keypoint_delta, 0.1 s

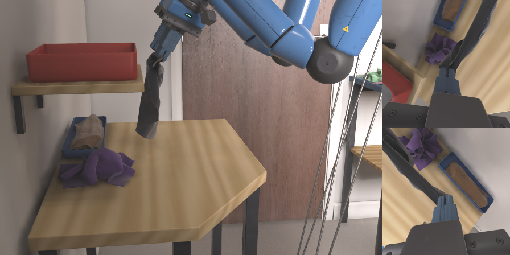R -91 128 1273, -51 83 -23, -81 -39 43, 2. L -67 127 1099, -51 86 8, 81 45 37, 2. Base. Camera 402, 0 27 96, 100 0 0

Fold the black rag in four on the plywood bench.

R493519497504503504504504506 L492519501502502496510507498 B500500500
